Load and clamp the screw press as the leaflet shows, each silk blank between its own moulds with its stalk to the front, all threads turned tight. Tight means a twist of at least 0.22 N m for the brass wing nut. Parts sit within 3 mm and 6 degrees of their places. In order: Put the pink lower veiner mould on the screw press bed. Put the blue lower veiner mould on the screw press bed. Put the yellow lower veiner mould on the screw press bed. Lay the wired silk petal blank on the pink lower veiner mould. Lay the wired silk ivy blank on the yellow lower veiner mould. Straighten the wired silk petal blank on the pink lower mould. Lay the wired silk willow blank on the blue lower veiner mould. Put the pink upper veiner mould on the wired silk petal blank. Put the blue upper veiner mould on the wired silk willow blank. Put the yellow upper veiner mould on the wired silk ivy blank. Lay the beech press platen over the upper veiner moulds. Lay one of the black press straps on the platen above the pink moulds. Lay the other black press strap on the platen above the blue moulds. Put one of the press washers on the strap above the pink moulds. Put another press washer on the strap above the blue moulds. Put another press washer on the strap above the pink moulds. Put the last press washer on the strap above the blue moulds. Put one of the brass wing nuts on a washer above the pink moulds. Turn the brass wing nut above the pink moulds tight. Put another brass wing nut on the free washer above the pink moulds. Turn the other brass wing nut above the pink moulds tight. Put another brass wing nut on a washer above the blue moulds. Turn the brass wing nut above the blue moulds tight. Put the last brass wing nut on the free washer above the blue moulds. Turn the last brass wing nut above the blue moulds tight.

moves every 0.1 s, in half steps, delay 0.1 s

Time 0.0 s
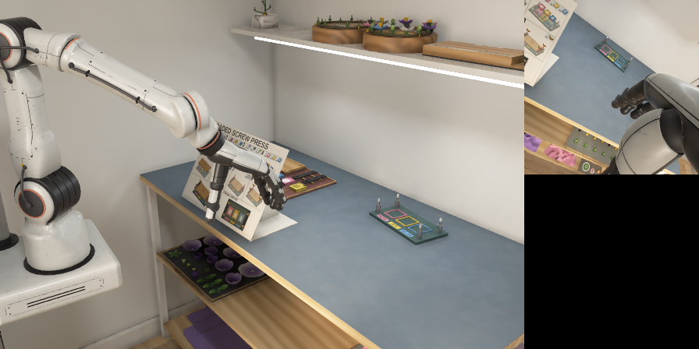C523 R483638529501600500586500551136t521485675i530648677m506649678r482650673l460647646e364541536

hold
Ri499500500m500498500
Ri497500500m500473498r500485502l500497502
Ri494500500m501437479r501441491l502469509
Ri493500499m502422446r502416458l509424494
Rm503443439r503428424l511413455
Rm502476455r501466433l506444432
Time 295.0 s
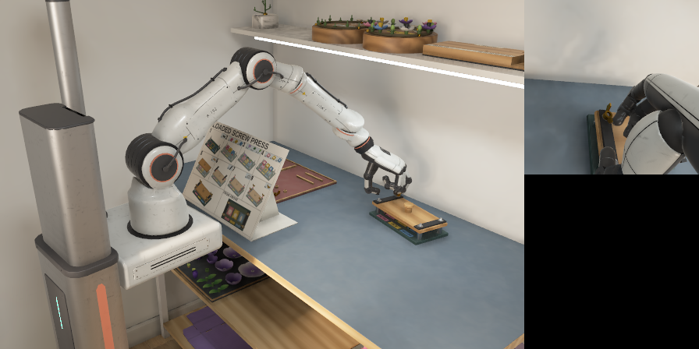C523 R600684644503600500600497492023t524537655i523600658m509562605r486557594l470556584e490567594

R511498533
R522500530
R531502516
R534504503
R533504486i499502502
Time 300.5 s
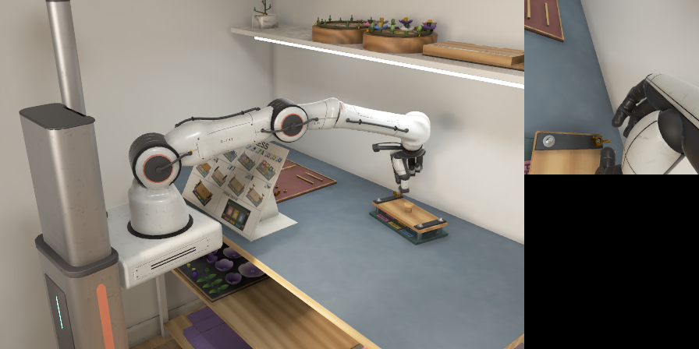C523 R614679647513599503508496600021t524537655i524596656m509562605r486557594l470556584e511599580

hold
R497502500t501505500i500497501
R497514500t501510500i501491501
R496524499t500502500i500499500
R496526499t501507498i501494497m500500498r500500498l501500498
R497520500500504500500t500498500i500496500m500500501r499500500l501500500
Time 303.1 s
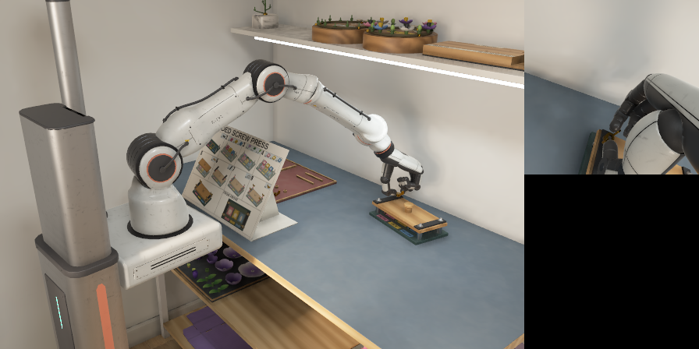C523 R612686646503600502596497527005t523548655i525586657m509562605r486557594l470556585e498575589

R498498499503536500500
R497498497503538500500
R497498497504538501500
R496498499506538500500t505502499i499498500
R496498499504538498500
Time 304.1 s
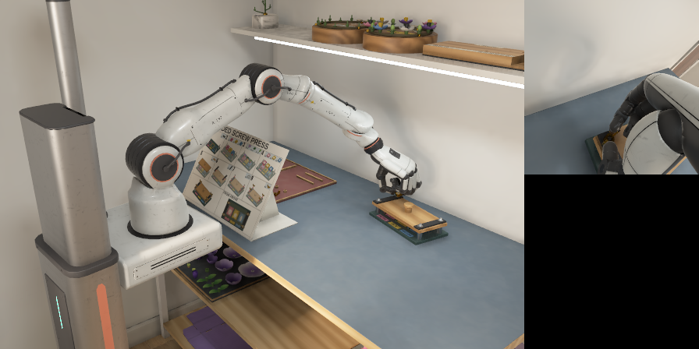C523 R611686646509599511590497456006t522546655i525586657m509562605r486557594l470556585e496580598

R494498500505538497500t508505497
R493498502507536495500
R493498502505532497500t509506497i499497499
R494498500503522500500
Rt510507497
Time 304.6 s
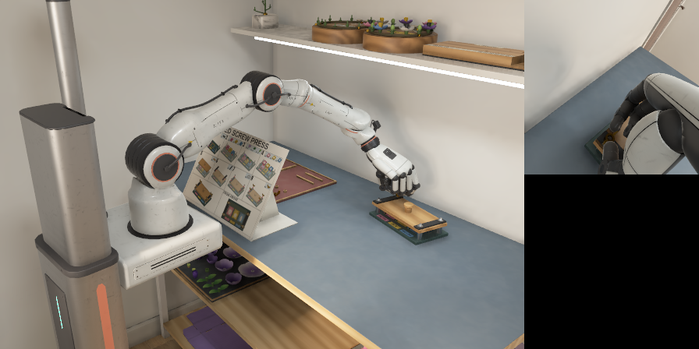C523 R611686647515598511574497433007t522546655i525586657m509562605r486557594l470556585e496586602

hold
R497500500501504498500t511508496i500496498
hold
Rt512508496i500495498
R497498500502498501500t510507497i500496499
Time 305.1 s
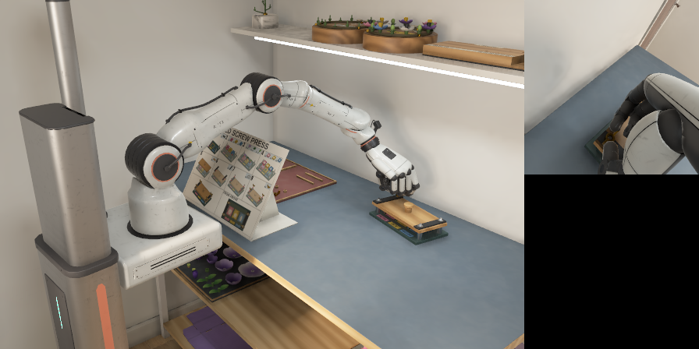C523 R611686647515598511574496433007t522546655i525586657m509562605r486557594l470556585e496586602

R497496500497478503500t507504498i500498499
R499490502495464506500t504500499i500501499
R499474502497476503500t501498500i500502500
R492460503500494500500t499497500i500502500
R464458514500504500500
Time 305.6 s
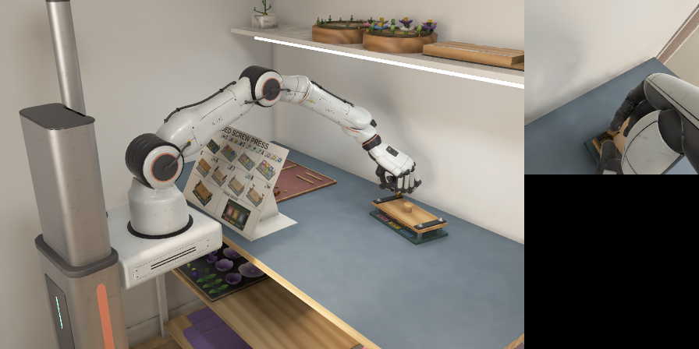C523 R610682647510599511586497449008t525546654i525588656m509562605r486557594l470556585e494579599

R434466524499506502500
R413478536499508502500
R403490540497510503500
R398500541496510505500
R401500541496510505500
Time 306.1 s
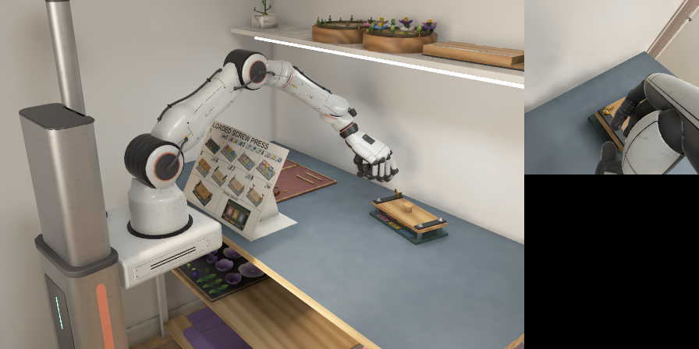C523 R588677657510599509582497442010t524544654i525588656m509562605r486557594l470556585e483568604

R398500541496512505500
R398500541496512505500
R401500541496512505500
R399500542496512505500
R399500542496512505500
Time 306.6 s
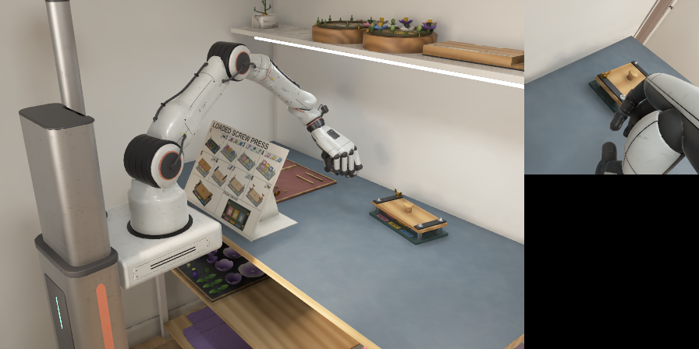C523 R561677668509599505575496433010t524544654i525588656m509562605r486557594l470556585e472565611

R398500541498514506500
R401500541498514506500
R401500541498512506500
R401500541498512506500
R402500539496512505500
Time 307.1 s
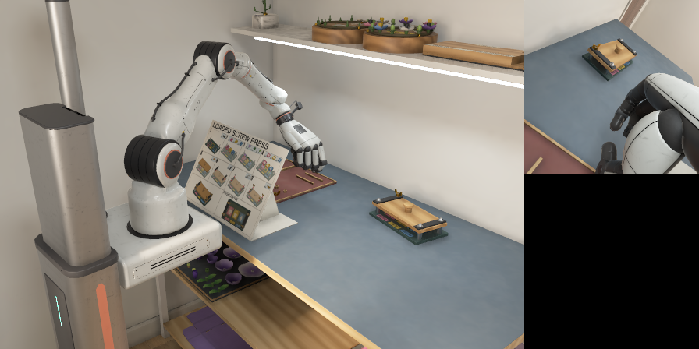C523 R534677680507600502566497425010t524544654i525588656m509562605r486557594l470556585e461567619

R399502539498512506500
R399502539498512506500
R401500541498512506500
R402506539498510506500
R410522536499508504500
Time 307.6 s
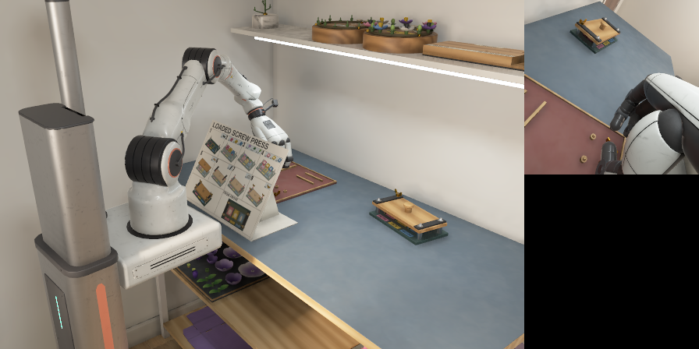C523 R506677692504600499557496418010t524544654i525588656m509562605r486557594l470556585e451573627

R423538531499508504500
R448554521499508504500
R471560509
R487550502502502504500
R496530499
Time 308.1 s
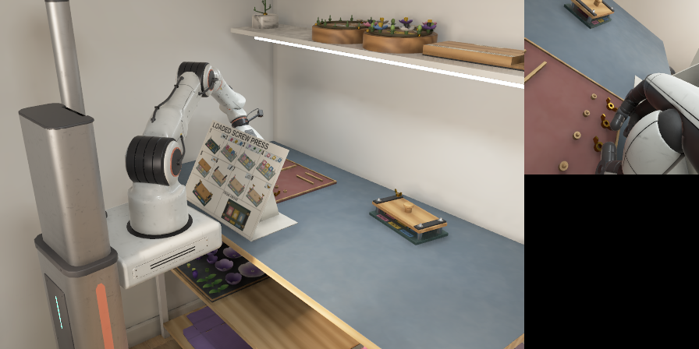C523 R494689697502600497553496415010t524544654i525588656m509562605r486557594l470556585e447583633

R500514497
R500504497
hold
R500498497
R500498497500502500500
hold
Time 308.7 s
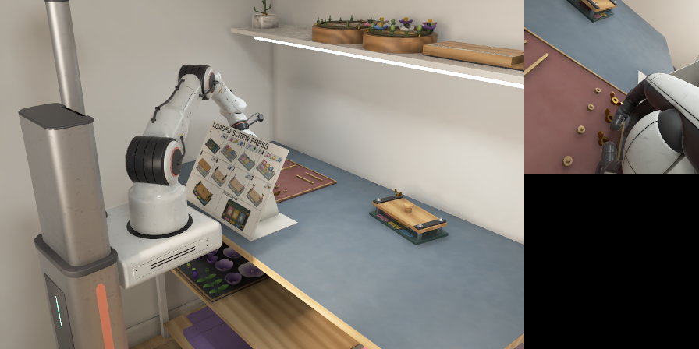C523 R493693697501600498552497415010t524544654i525588656m509562605r486557594l470556585e448585634

R500498497500500500500
hold
hold
hold
R501498496
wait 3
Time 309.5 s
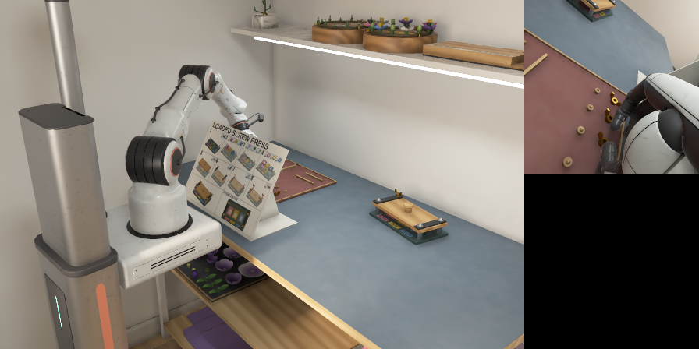C523 R494693697501600498552497415010t524544654i525588656m509562605r486557594l470556585e448585634

R498500496500494500500
R500502494500490500500
R500504494500488500500
R500506497500486500500
R500510497500488500500
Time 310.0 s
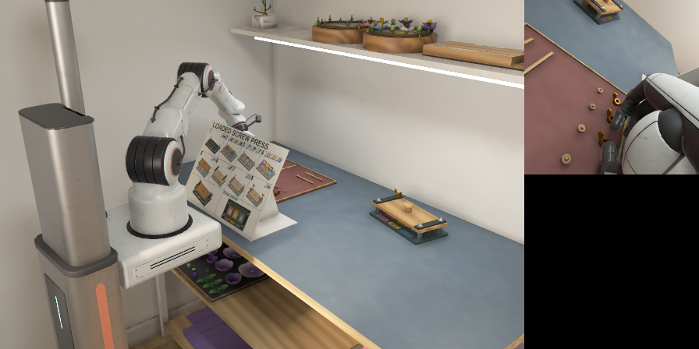C523 R494694697501600497558497419010t524544654i525588656m509562605r486557594l470556585e447583633

R500512497500492500500
R500512497
R500510497
R500506497
hold
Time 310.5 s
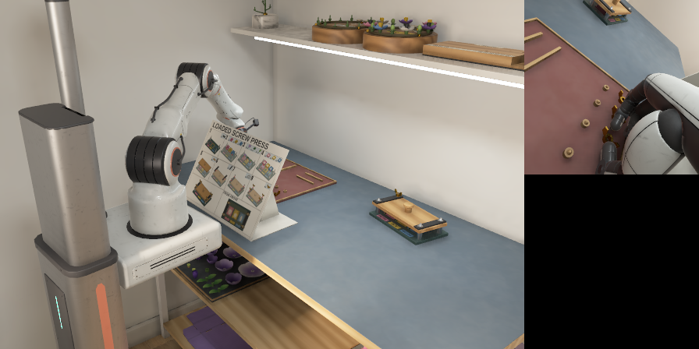C523 R493697697501600497562497422010t524544654i525588656m509562605r486557594l470556585e447584633

hold
Rt500504500i500497500
Rt500506500i500495500
Rt500506500
Ri500495500
Rt500502500i501495500
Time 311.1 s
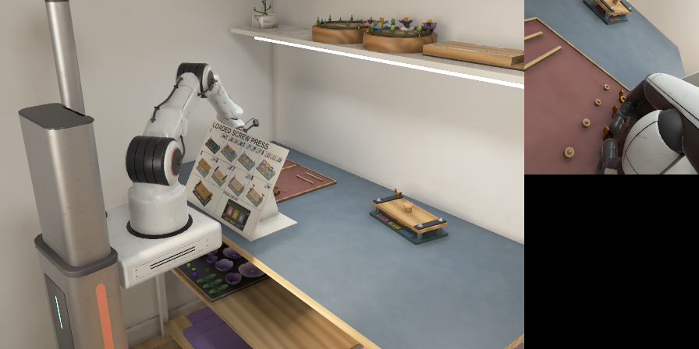C523 R493697697501600497562497422001t524550655i525584657m509562605r486557594l470556585e447584633

Rt500502500i501495500
Rt500503500i501495500
Rt500503500i500495500
Rt500504500i499500500
Rt500504500
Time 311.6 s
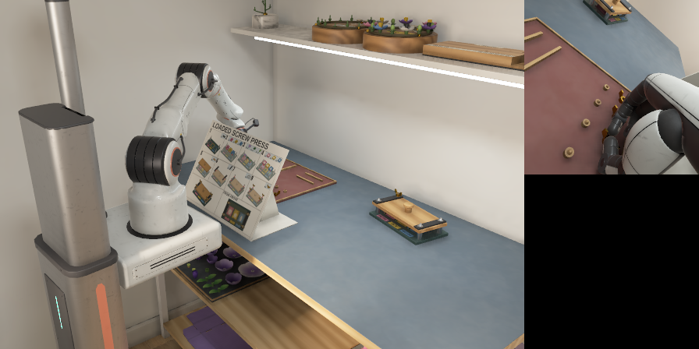C523 R493697697501600497562497422000t524554655i526578657m509562605r486557594l470556585e447584633

Rt500504500
Rt500504500i500501500
Rt500500499i500497499r500500499l501500499
R500492497t500503498i501494498m500500497r500500497l501500497
R500484497t500502498m500499495r500500496l501500496
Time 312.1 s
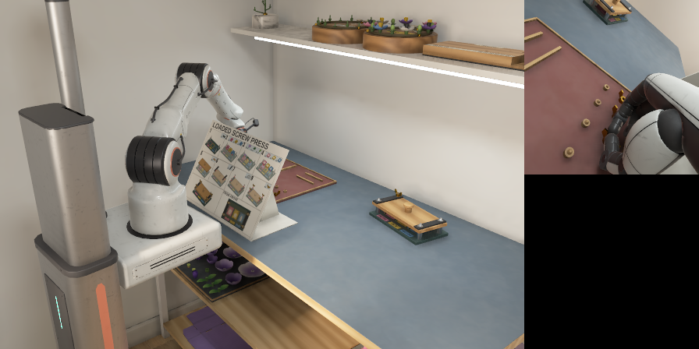C523 R493697697501600497562497422000t524558654i526578657m509562605r486557594l470556585e447584633

R500474497r500500496
R500466497t501503499m500500495r500500496l501501496
R500456497t501504498i501496498m500500495r500500496
R500454497t501505498i501495498r500501496l501501497
R501468498i501495497m500500496r500501496l500501497
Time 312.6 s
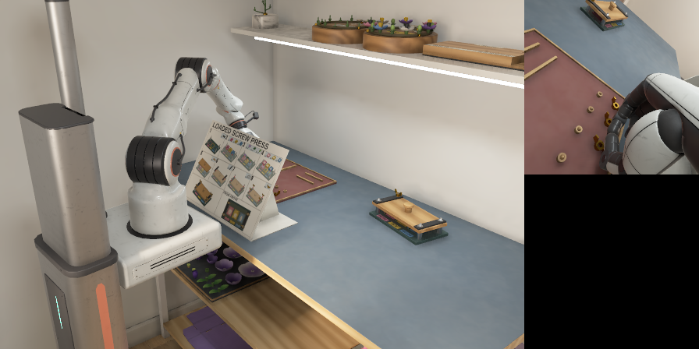C523 R494688697502600498562497422000t525558654i527575656m509562597r486557587l470557578e446578631

R500488497t501506498i501494497m500500496r500501496l500501497
Rt500504498i500496498m500500496r500501496l500501497
Rt499500500i500500499m500500496r500501496l500501497
Rt500499500i500500499m500502498r499502499l500501499
Rm500501502r499501501l501500501
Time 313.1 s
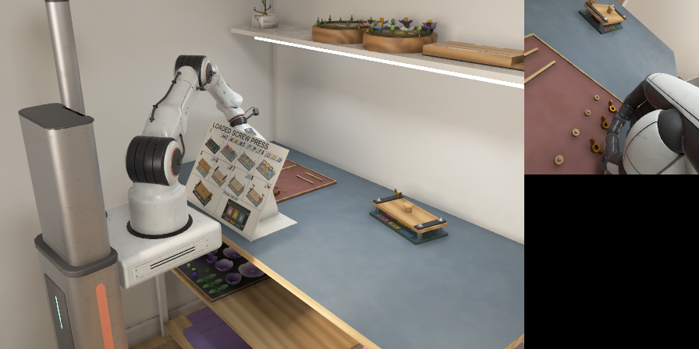C523 R493686697501600497562497422000t524558654i526576656m509562591r486558581l469558574e446577631

R500494497i500499500m500500504r500501503l501499503
R500478497t500501500r500500503
R500460497500498500500m500500503l500499502
R503434497500494500500t501504498i501496498r500500501
R507414492500490500500t501507497i501494497m500501499r500500499l500500499
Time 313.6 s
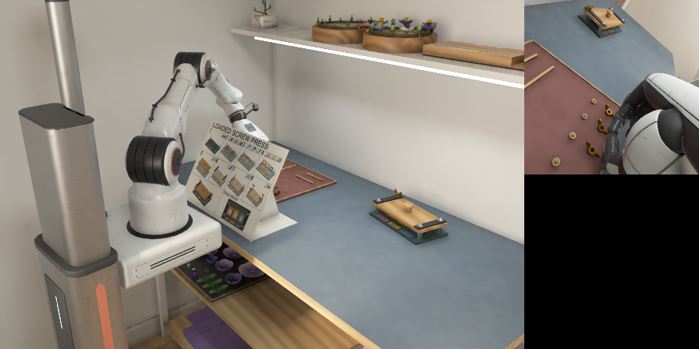C523 R494678697502600498564497423000t524558654i526576656m510562596r486559585l469557577e445573628

R516402488500486500500t501505498i501495498m500500496r500501496l501501497
R528404480500482500500t500501500i500499500
R550420467498480499500t500499500i500500499m500500499r500501499
R572442454498478499500i500500499m499500502r500500502l500499501
R584470446500476500500m499500503r500499503l500499502
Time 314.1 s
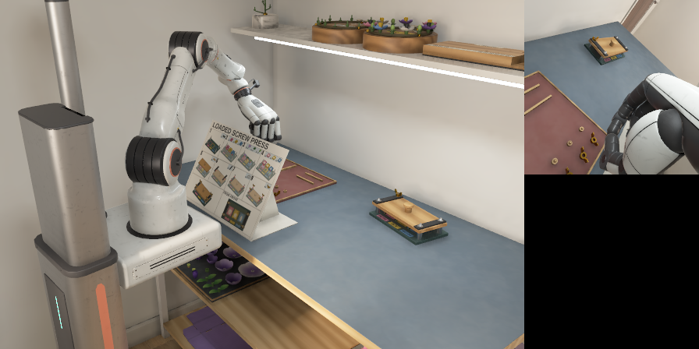C523 R503657691502600498575497434000t524558654i526576656m510562592r486560582l470558574e446559619

R590490443500476500500t500501500i500499500m500500503l500499503
R591498441498476499500t500502499i500498499m500500503r500499502
R594498441500474497500t501505498i501495498m500500501r499500500l501500500
R592496440500474497500t501507497i501494497m500501497r499501498l501501498
R592498440500476497500t500502499i500498499m500500496r500501496l501501497
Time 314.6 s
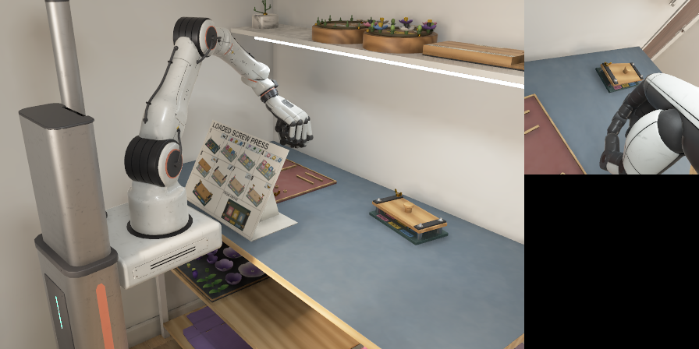C523 R530654674502600498590498457000t525559653i527575656m509562595r486559584l469557577e454547602

R591498441501476498500t500499500i500501500m500501496r500501497
R594498441501476498500m500500501r500501500l501500500
R594498441501478498500r500500502l500499502
R594498441501478496500t500502499i500498499m500499504r500499503l500499503
R594498441501480496500t501505498i501495498m500500502r500499501l500500501
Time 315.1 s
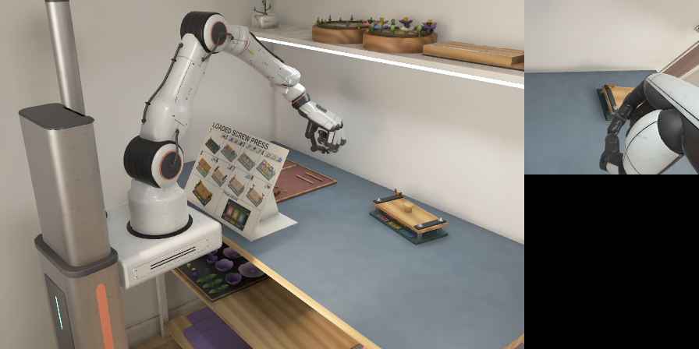C523 R553654660502600498597498476000t524558653i527577656m509563594r486559584l469558576e460544594

R590498443501484498500t501507498i501494497m500501498r500501498l501501498
R580498448501486498500t501504499i501496498m500500496r500501496l501501497
R562498459503490497500t500499500i500501500m500500496l501501497
R537498476t500499500m500500499r499500499l501500500
Rm500500502r499500502l500499502
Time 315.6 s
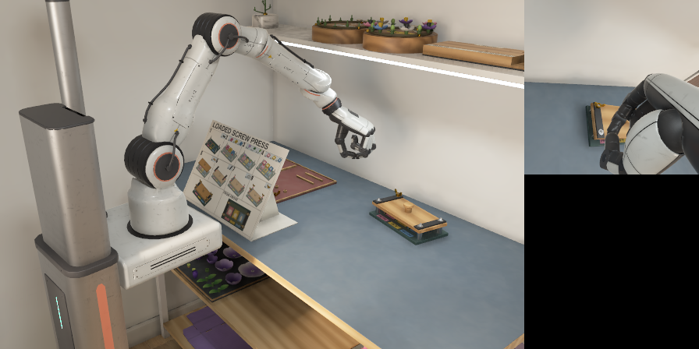C523 R575654647502600500599498490000t524558653i527577656m509563591r486560581l470558574e469544587

R499500502500500497500i500499500m500500504r500499503l500499503
Rt501503499i501496499m500500504r500499503
R498500499t501506498i501494497m500500501r500501500l501500500
R498508499i501494497m500501497r500501497l501501498e502512501
R498524499t500501500i500499499m500500496r500501496l501501497e502528501
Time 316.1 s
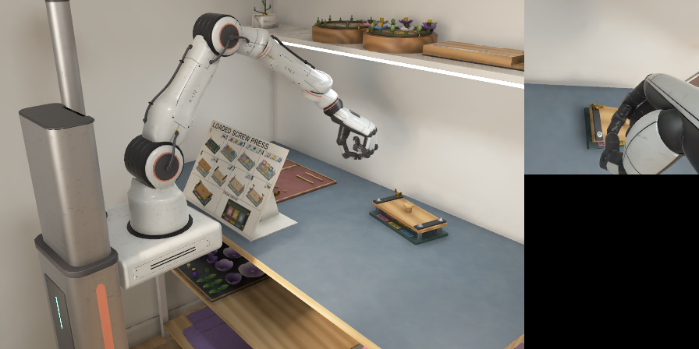C523 R575655647503600499599497490000t525559653i527576656m509563595r486559584l469557576e468544587

R498538499t500499500i500501500m500501497l500501498e502540501
R500540497m500500501r500500501l500500501e502542501
R500532497m500500503r500500503l501499503e500536500
R498514499t500501499i500498499m500499504r500499504l501499503e500520500
Rt501504498i501495497m500499502r500500502
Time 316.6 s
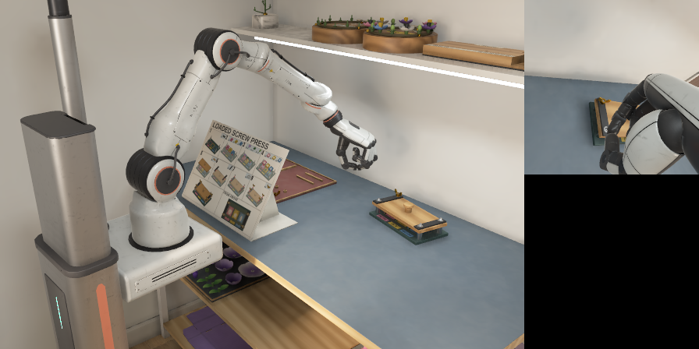C523 R575664647503600499599497490000t524558653i527577656m509563594r486559584l470558576e468554587

Rt501506498i501494497m500500498r500501498l500501499
Rt500503499i500497499m500500496r500501496l500501497
Rt500499501i499500501m500501496
Rm499500500r499500500l501500500
R509500492500498500500m500500503r499499502l501499502
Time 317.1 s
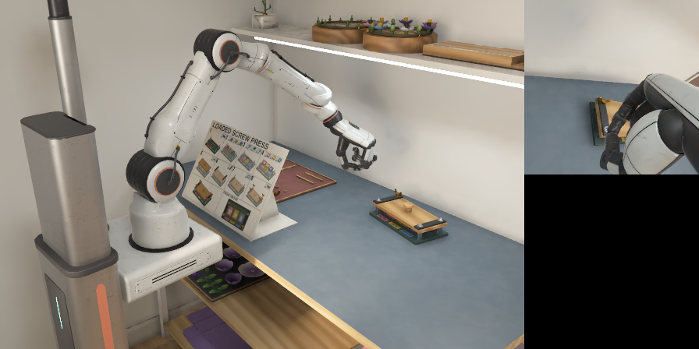C523 R575664647503600499599497490000t524558654i526577657m509563591r486560581l469558574e468554587

R522500484500496500500m500499504r500499503l501499503
R534512476500492500500t501502499i501498498m500500504r500499503
R545528470502488501500t501505498i501495497m500500501r500500501
R553542467502484501500t501506497i501495497m500501497r500501497l500501498
R556548464501482498500t500501500i500500499m500500496l500501497
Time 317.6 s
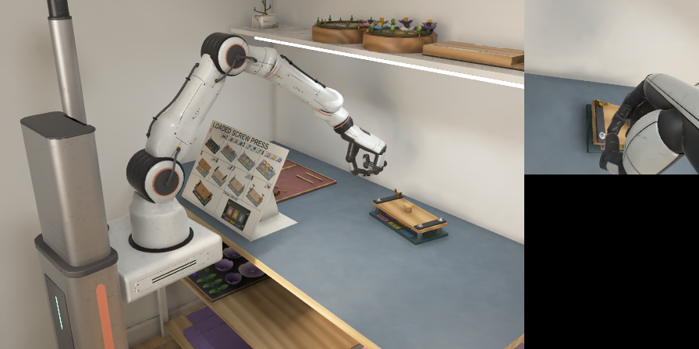C523 R584669642502600499600498498000t525559653i527576656m509562595r486559585l470557577e473556586

R550548467501484498500t500499500i500501500m500501498
R542542473501488498500m500500501r500500501l501500501
R527532481501492498500m500500503r500499502l501499502
R512524489t500502499i500498499m500499504r500499503l501499503
R504512495t501505498i501495498m500500501r500500501l501500501
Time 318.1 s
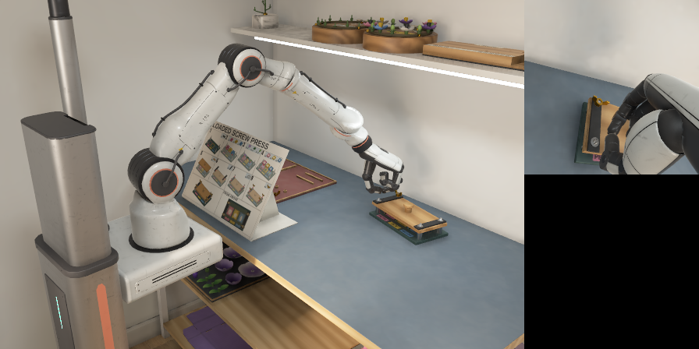C523 R595681635502600500600498510000t524558654i527577656m509562595r486559584l470557576e484564584

R501506498t501506497i501494497m500501498r499501498l500501498
R500500500501498498500t501503499i501497499m500500496r500501496l500501497
Rt500499500i500501500m500501496l500501497
Rm499500500r500501500l501500500
Rm500500503r500500502l501499502
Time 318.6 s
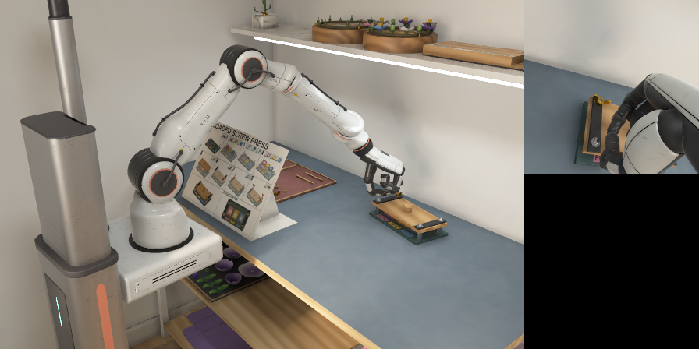C523 R595682635503600500599497510000t524558653i527577656m509563591r486560581l469559574e484564584

Rm500499504r500499503l501499503
Rt501504499i501496499
Rt501506497i501494497m500500499r500500499l500500499
R497498500t501506498m500501497r499501497l500501497
Rt500500501i499500500m500500496r499501496
Rt500499501m500500498r499501499l501501499
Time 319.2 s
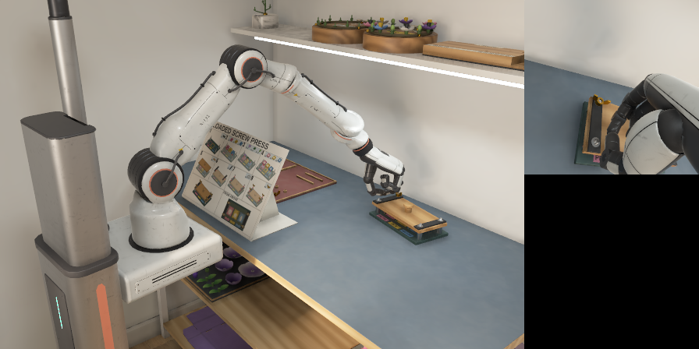C523 R595682635503600500599497510000t525559653i527576655m509563593r486559583l469558575e484564584

Ri500501500m500500502r500500502l501500502
Rm500500504r500499503l501499503
R497494500500502500500m500500503
R492480503t500496500i499504500m500500503r501498503l501498503
R479470511500504500500t500490501i498510501m500500503r501497505l501497504
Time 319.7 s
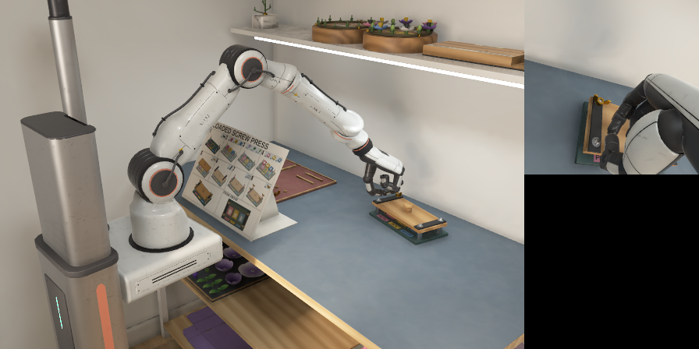C523 R595681635503600500600497510000t524558654i527578656m509563594r486559584l469558576e483563584

R454474526500510500500t500487501i498512501m500497507r501496506l501497505
R428486540498516499500m500497507r500498505
R413492551498520499500l500500503
R407498554500524500500m500501503r499501502
R406500556499526502500r499501502l500501502
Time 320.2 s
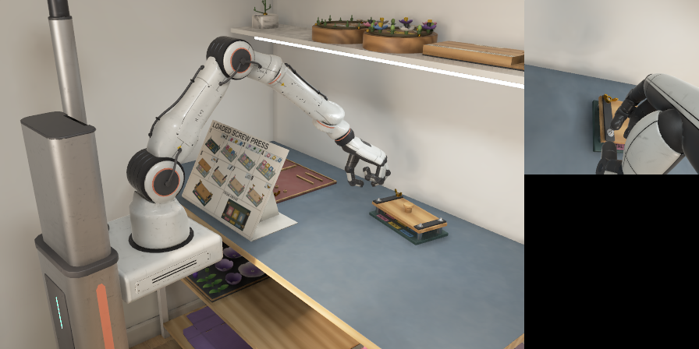C523 R579677645504600501600496496009t524545655i525590657m509560603r487555591l470554582e473558589

R405500557499528502500i500499500m500501502
R407500554499530502500m499501502r500501502l501501502
R407502554499530502500
R406502556497530503500
R406502556497530503500
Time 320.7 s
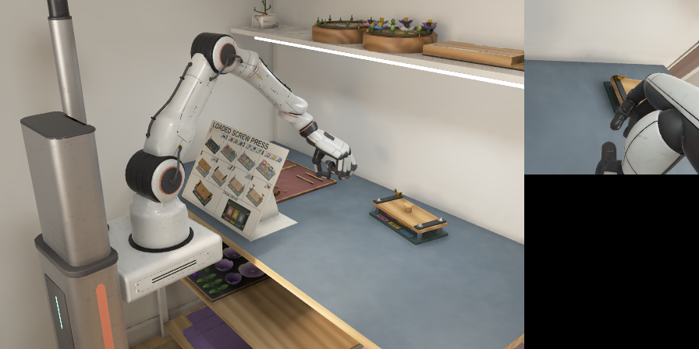C523 R553677661504600500595496468010t524545655i525590657m509561605r486557594l470556585e463559600

R407502554500532503500
R407502554500532503500
R407500554500530503500
R406502556500532503500
R407502554499530504500
